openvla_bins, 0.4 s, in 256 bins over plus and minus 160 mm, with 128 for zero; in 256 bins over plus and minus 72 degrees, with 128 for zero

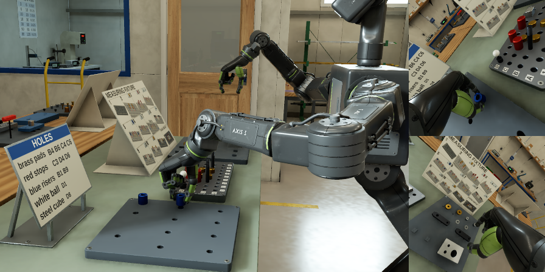R 102 -180 1578, -2 97 22, -100 -4 6, 28, tips 15 17 124, 15 76 125, 6 44 75, -10 40 66, -21 39 60. L -59 149 993, -2 98 22, 82 14 -55, 9, tips 15 -29 124, 15 -63 125, 7 -44 66, -10 -41 58, -21 -40 53. Base. Camera 399, 2 -97 -22

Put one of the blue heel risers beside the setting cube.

128 128 128 128 128 128 76 128 128 128 128 128 128 128 128 128 128 128 128 128 128 128 132 92 131 128 128 128 0 128 128 128 128 128 128 128 127 126 128 127 127 128 127 127 128 128 128
